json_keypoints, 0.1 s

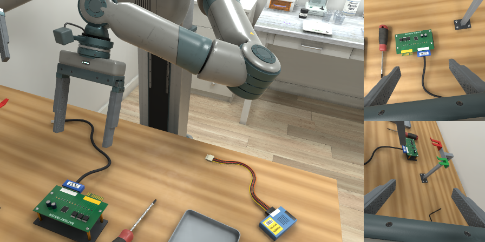R 646 -82 1059, 49 62 -62, 87 -27 42, 128. L 647 222 947, 42 5 -90, 13 -99 0, 110. Camera 1000 609 1355, -74 -33 -59, -45 89 7
{"right": {"points": [587.2, -156.2, 1132.9, 581.7, -62.3, 1027.9, 710.0, -101.9, 1089.9]}, "left": {"points": [596.5, 215.3, 1055.6, 655.6, 157.5, 947.1, 639.0, 286.2, 947.1]}}

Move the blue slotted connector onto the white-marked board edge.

{"right": {"points": [587.3, -156.0, 1132.5, 581.8, -62.1, 1027.5, 710.1, -101.8, 1089.7]}, "left": {"points": [595.5, 215.4, 1060.3, 653.8, 157.3, 951.5, 637.3, 286.1, 951.4]}}
